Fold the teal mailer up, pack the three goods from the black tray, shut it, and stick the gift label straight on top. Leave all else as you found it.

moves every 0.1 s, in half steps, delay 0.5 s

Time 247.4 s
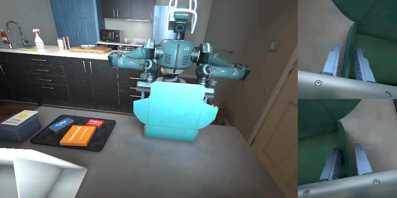C528 R497589399495585447401501511026e444550478 L566592393490584447401495510026e639554453

R402502589521522494500 L605502583519504521500
R404500588521522494500 L604500581519504521500
R404500588521522494500 L603498580519502521500
R424500569516518498500 L580498564515502516500
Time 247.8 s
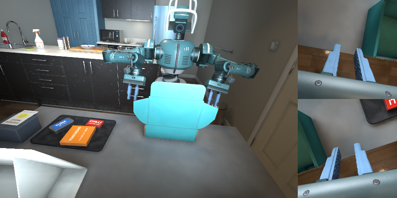C528 R477588417491591459403502526026e430548494 L588591411477588459403479511026e665554470

R463500534 L539498530
R492502506503502500500 L511502504
L502504499
hold
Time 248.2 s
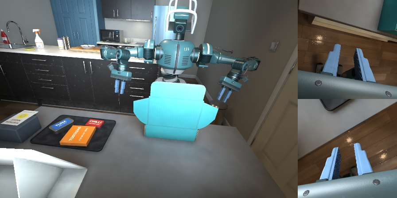C528 R456588436490596474409502541026e422546513 L610591429463588471407464510026e683548498

hold
hold
R499500498
R499498498
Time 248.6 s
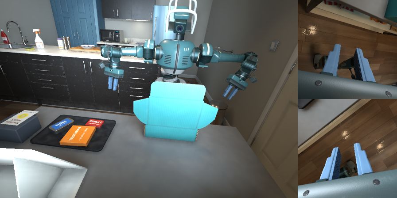C528 R446588445490598482412500548026e419545522 L620591437456587477410457509026e686543512

hold
hold
hold
B504500500
B516499500
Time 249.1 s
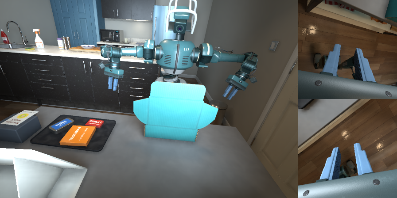C528 R445588444490598482412499548026e419545521 L620591437456587478410457508026e686543512

B531498501
B545498501
B553498501
B555498501
B548498501
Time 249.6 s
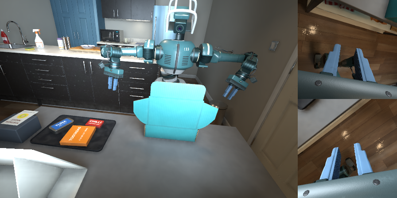C528 R445587444489598482412499548026e419545521 L620591437456587477410457508026e686543512

B538498501
B522499501
hold
hold
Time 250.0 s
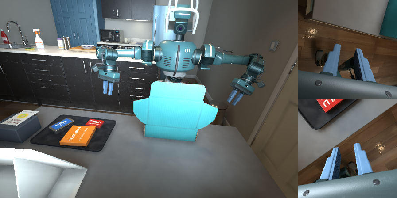C528 R443588423490598482412499548026e417545503 L618591417456587478410457508026e684543495

hold
hold
hold
hold
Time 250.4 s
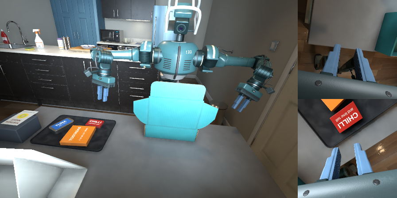C528 R441588409490598482412499547026e414545486 L616591403457587478410457508026e682543478

R447506481500500500540
R394512458500500500540
R373516452500500500540
R373516452500500500540
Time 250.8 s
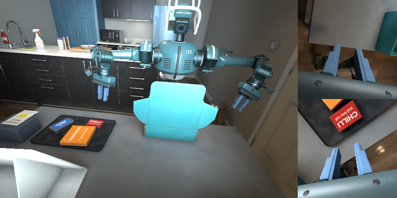C528 R441588410490598482412499547026e415545487 L616591404457587477410457508026e682543479

R375516450500500500539
R379524449
R403554447498500501500
R427578448e524518433
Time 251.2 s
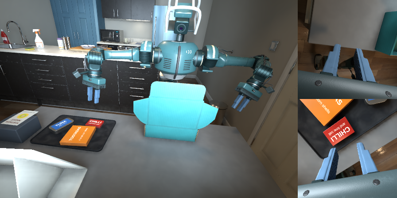C528 R427589404490598482412500548040e415545486 L616591404457587477410457508026e682543479

R463558468
R486520488
hold
hold
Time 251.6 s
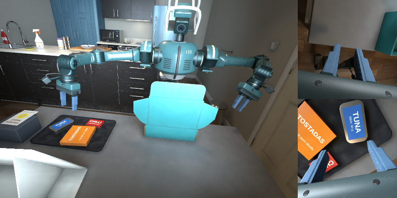C528 R401594393490598482412500548076e417547478 L616591404457587477410457508026e682543479

R496526501500502500500
R492552503
R495558504500502500500
R498546501
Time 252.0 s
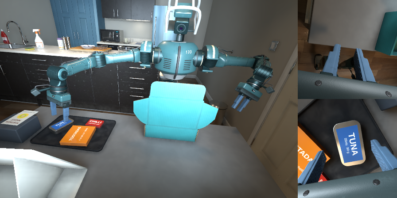C528 R394604387490598482412500548084e420550469 L616591404457587477410457508026e682543479

R500526500
hold
hold
hold
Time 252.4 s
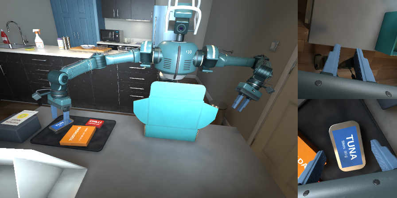C528 R393611387490598482413500549084e421552469 L616591404457587477410457508026e682543479

hold
hold
R501498502
hold
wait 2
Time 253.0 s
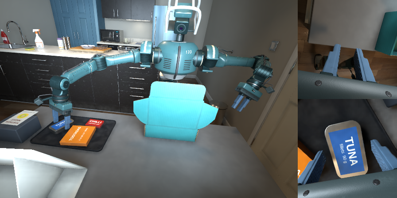C528 R393615387490598482413500549084e421554469 L616591404456587477410457508026e682543479

R500500500500500500467
hold
hold
hold
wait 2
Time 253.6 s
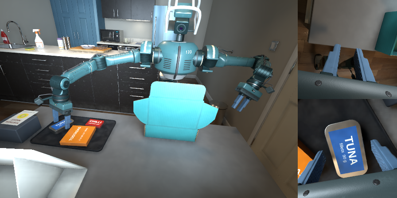C528 R393615388490598482413500549084e421554469 L616591404456587477410457508026e682543479

R500480500
R500440500
R504408499
R514398502500498500500
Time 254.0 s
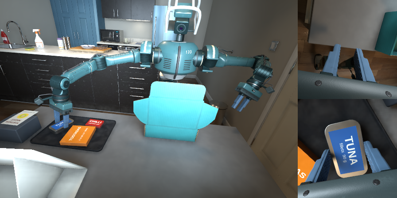C528 R393615388490598482413500549060e421554469 L616591404456587477410457508026e682543479

R543414507500496500500
R582440514500492500500
R610466521500488500500e486484534
R624486522502486499500
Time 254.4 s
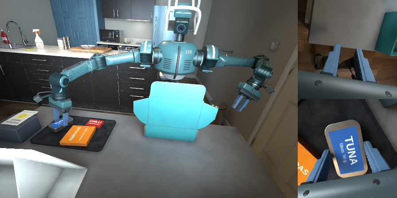C528 R393610388490598482413500549059e420552470 L616591404457587477410457508026e682543479

R630500523502486499500
R632502524500484497500
R632500524500484497500
R632500524502486499500
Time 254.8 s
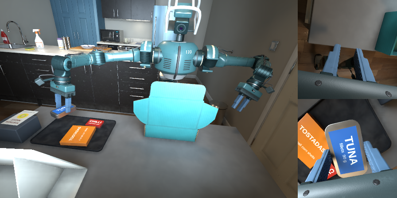C528 R402592390490598481411500546059e418547474 L616591404457587477410457508026e682543479

R634502522500486500500
R633500521499486498500e513498462
R634500515500486497500
R633498505502486499500
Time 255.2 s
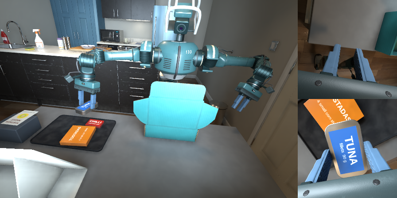C528 R430590395492598480407499536059e417547478 L616591404457587477410457508026e682543479

R633500495502488499500
R631500486500490500500
R632500481500492500500
R630500478499492498500e584502409
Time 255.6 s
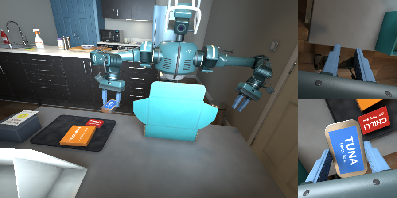C528 R458590400494598479404499526059e419547472 L616591404457587477410457508026e682543479

R630500478499492498500e590498417
R632500478497492500500e599494423
R627506477497492500500e601498434
R618516479499492498500e595504449
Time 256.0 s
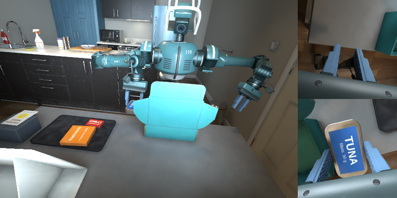C528 R487590400496598480402499518059e429549454 L616591404457587477410457508026e682543479

R587518485
R539510492
R506502498
R497500500500498500500
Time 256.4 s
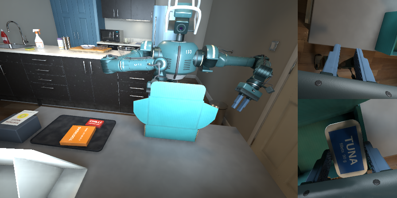C528 R515590396497598480401499512059e449549436 L616591404457587477410457508026e682543479

hold
R500500500
R501520504
R506558511
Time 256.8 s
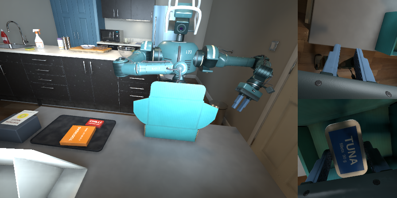C528 R534593393498598479400500509059e464549428 L616591404457587477410457508026e682543479

R507586512
R503590508
R501576502
R500554500
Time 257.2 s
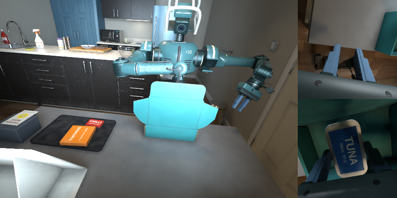C528 R533593393498598479400500508059e464550428 L616591404456587477410457508026e682543479

R501532502
R500512500
hold
hold
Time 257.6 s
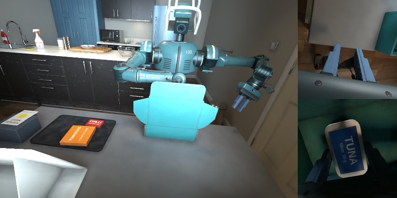C528 R534609394498598479400499508059e464558429 L616591404457587477410457508026e682543479

R498506501500500500520
hold
R500506500
hold
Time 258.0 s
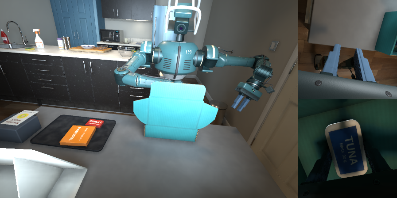C528 R534616394498598479400500508059e465562430 L616591404457587477410457508026e682543479

hold
hold
R500468500e499480496
R500412500e495450491
R488380501
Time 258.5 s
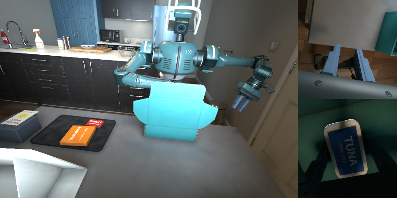C528 R534617394498598479400500508079e464562430 L616591404457587477410457508026e682543479

R464386505503502500500
R427416511
R392462518504500499500
R370494522507500499500
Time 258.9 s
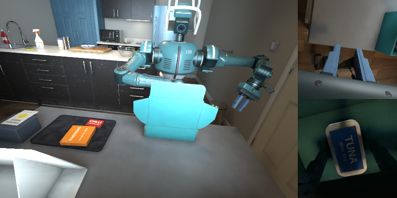C528 R534612394498598479400500508079e464561430 L616591404456587477410457508026e682543479

R364506525507502499500e398500577
R364506525507502499500e402494586
R367504525507502499500
R362504524508502501500
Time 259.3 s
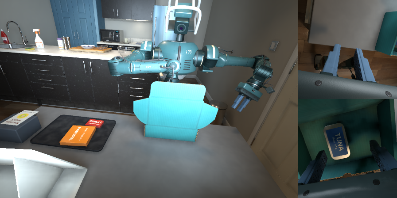C528 R524590396498598480400500508079e457550431 L616591404456587477410457508026e682543479

R362504521508502501500
R363506516510502500500
R366506511512502499500
R364506507512502499500e476490560
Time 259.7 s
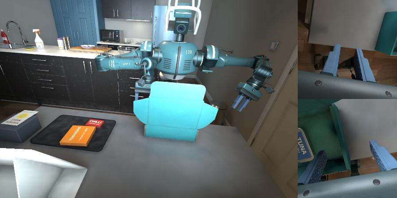C528 R495591401499599484400500509079e435549447 L616591404456587477410457508026e682543479

R367510505514502499500e483488544
R383532493513504500500
R418568473507502499500
R451570470504500502500
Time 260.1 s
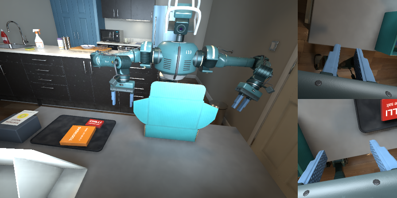C528 R465592404499600490401500510079e421549467 L616591404456587477410457508026e682543479

R482538484
R498510494
hold
hold
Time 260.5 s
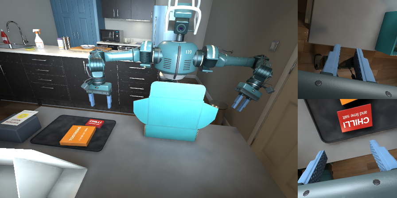C528 R438597403500600499401501513079e417548476 L616591404456587477410457508026e682543479

hold
hold
R502500499
hold
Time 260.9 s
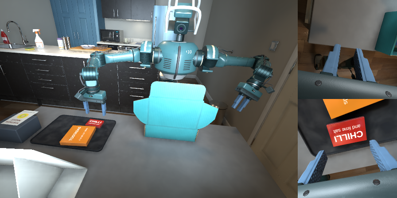C528 R434604400500600500401500512079e418550474 L616591404457587477410457508026e682543479

R502500499
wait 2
R495514487500502500524
R489530476500504500500
R490540480
R494542492
R499544498
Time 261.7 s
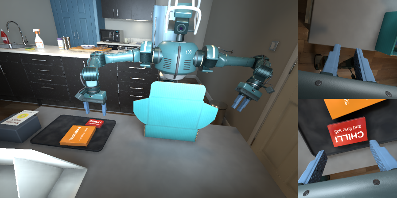C528 R434605400499600500401499512079e419550473 L616591404456587477410457508026e682543479

R500540500
R500526500
hold
hold
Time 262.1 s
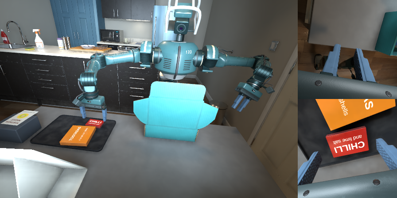C528 R432610396500600500401500514102e420552470 L616591404457587477410457508026e682543479

R500500500
hold
hold
R498500501
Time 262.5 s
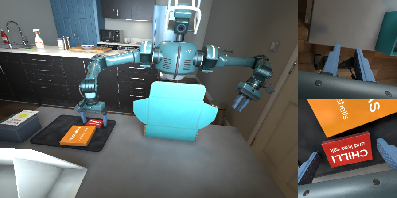C528 R432618396500600500401500514103e421555470 L616591404457587477410457508026e682543479

hold
hold
hold
R500500500500500500467
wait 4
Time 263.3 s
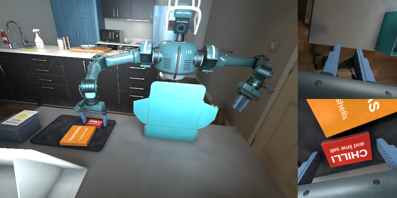C528 R432618396499600500401499514103e421555470 L616591404456587477410457508026e682543479

hold
R500478500
R500436500
R507404499500506500500
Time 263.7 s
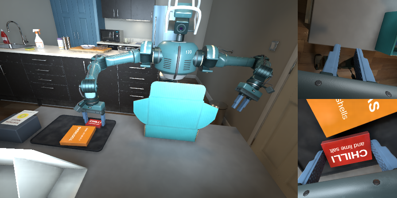C528 R432618396499600500401499514080e421555470 L616591404456587477410457508026e682543479

R520394502500516500500e498466497
R547414509500536500500e499472496
R581444516500562500500e503484490
R606470519498578501500
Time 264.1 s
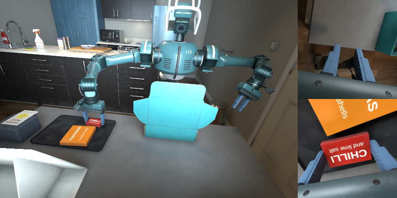C528 R432614396499600500401499514079e420554470 L616591404457587477410457508026e682543479

R613488521498584501500
R619496519498584501500
R625498514498584501500
R632500504498576501500e540506434
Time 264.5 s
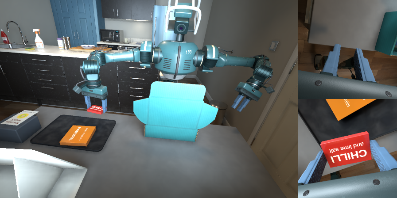C528 R439595398500600499406500534079e420548470 L616591404457587477410457508026e682543479

R633500492500564500500e554502420
R637500484499554498500e568502414
R635500478497546500500e579504416
R633508475497540500500e585504421
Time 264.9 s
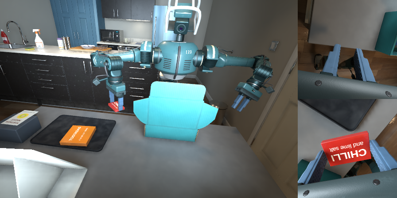C528 R464592402499600499443500582079e422548465 L616591404457587477410457508026e682543479

R624522477497536500500e587510432
R590520483497528500500e568512454
R542510492
R509504498
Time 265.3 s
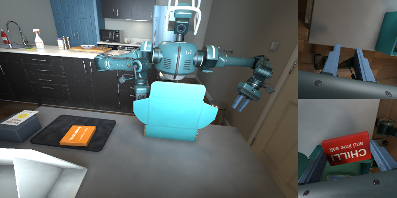C528 R494592401500600500485500599079e434549449 L616591404457587477410457508026e682543479

hold
hold
R498542501
R497582502
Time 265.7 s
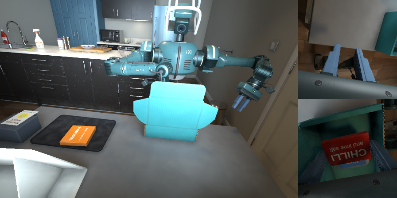C528 R517595397499600500508500600079e451551434 L616591404456587477410457508026e682543479

R497594502
R498582501
R500564500
R500544500
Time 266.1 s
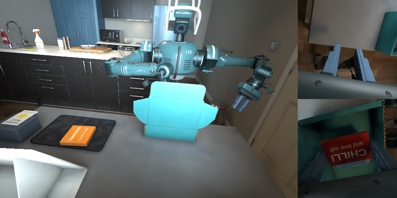C528 R517596397500600499508501600079e452551434 L616591404456587477410457508026e682543479

R500522500
hold
hold
hold
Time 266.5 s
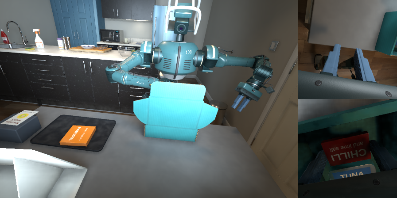C528 R516613397500600500508500600079e452560436 L616591404457587477410457508026e682543479

R501512502501500502510
hold
hold
hold
R498490501
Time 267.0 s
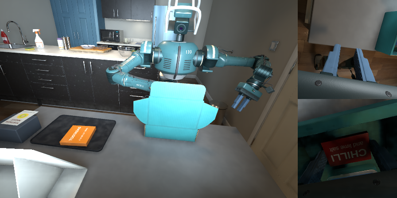C528 R516617397500600499508501600079e452563436 L616591404456587477410457508026e682543479

R499444498e494466495 L494502499
R499394498499498498500 L489504499
R496372501500490500500 L492502499
R488384507501478502500
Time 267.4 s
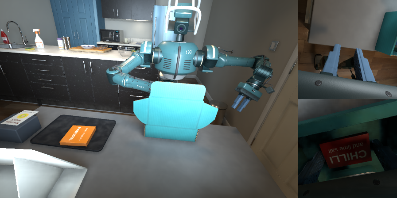C528 R517619397499600500508500600089e453563436 L616591404457587477410457508026e682543479

R474420512500454503500
R462462520500432503500
R454488523501422504500
R453494524499420506500e456488532
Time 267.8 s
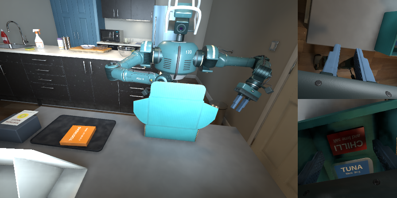C528 R516604397500600499507501600089e452557435 L615591404456587477410457508026e682543478

R454496523498420504500
R456496524501420504500
R457498523501420504500
R459498522498424504500
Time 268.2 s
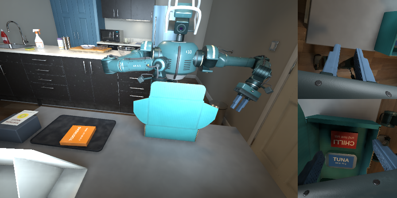C528 R510589400498600498468502595089e447549437 L614591403456587477410457508026e682543478

R474498512500452503500
R491500505
L500502500
R500500500
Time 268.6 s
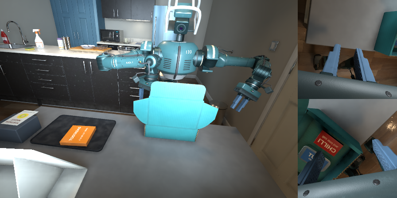C528 R500588406497600494420501560089e438547444 L614591403456587477410457508026e681543478

hold
hold
B499499500
B499496500
